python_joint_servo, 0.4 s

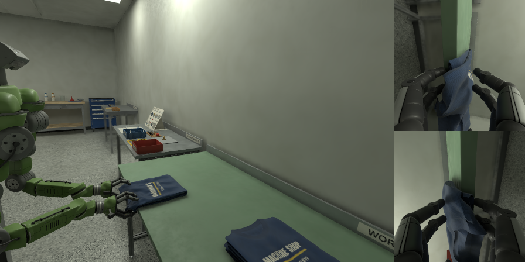R joints -33 -34 21 99 92 39 72, 499 -88 826, 98 0 -17, -17 0 -98, 52, tips 18 -34 147, 18 34 147, -18 34 147, -18 -34 146. L joints -31 -29 10 106 95 37 69, 501 95 827, 99 0 -17, 17 0 99, 53, tips 18 34 147, 18 -35 146, -18 -35 146, -18 34 146. Torso joints 652. Base. Camera 301 -1071 1435, 48 85 -22, 87 -49 3
right.servo_j([-0.571, -0.601, 0.374, 1.725, 1.604, 0.673, 1.264])
right.gripper.move(0.052)
right.move_thumb(0.018, -0.034, 0.147)
right.move_index(0.018, 0.034, 0.147)
right.move_middle(-0.018, 0.034, 0.147)
right.move_ring(-0.018, -0.034, 0.146)
left.servo_j([-0.537, -0.505, 0.172, 1.857, 1.664, 0.638, 1.208])
left.gripper.move(0.053)
left.move_thumb(0.018, 0.034, 0.147)
left.move_index(0.018, -0.035, 0.146)
left.move_middle(-0.018, -0.035, 0.146)
left.move_ring(-0.018, 0.034, 0.146)
torso.move(0.652)
base.move(0.000, 0.000, 0.000)

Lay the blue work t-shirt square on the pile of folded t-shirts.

right.gripper.move(0.035)
right.move_thumb(0.018, -0.024, 0.147)
right.move_index(0.018, 0.025, 0.147)
right.move_middle(-0.018, 0.030, 0.147)
right.move_ring(-0.018, -0.026, 0.146)
left.gripper.move(0.037)
left.move_thumb(0.018, 0.026, 0.147)
left.move_index(0.018, -0.027, 0.146)
left.move_middle(-0.018, -0.033, 0.147)
left.move_ring(-0.018, 0.026, 0.146)
